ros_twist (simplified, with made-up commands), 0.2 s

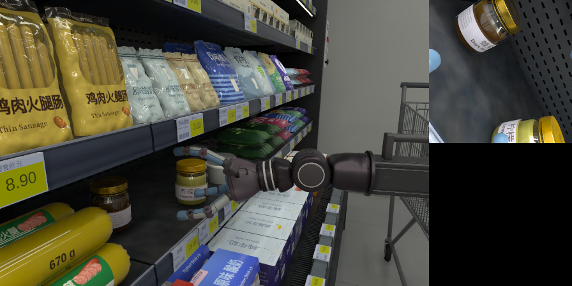R 534 736 84, 54 81 -23, 79 -38 49, 127, tips 0 -68 146, 67 39 147, -58 34 147. Camera -92 919 319, 91 -35 -21, -36 -93 1

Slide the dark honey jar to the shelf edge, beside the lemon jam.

twist: {linear: {x: -0.012, y: 0.181, z: -0.002}, angular: {x: -0.03, y: 0.00, z: 0.12}}
gripper: {position: 0.124}
thumb: {thumb_x: 0.000, thumb_y: 0.000, thumb_z: 0.000}
index: {index_x: -0.012, index_y: -0.007, index_z: 0.000}
middle: {middle_x: 0.000, middle_y: 0.000, middle_z: 0.000}
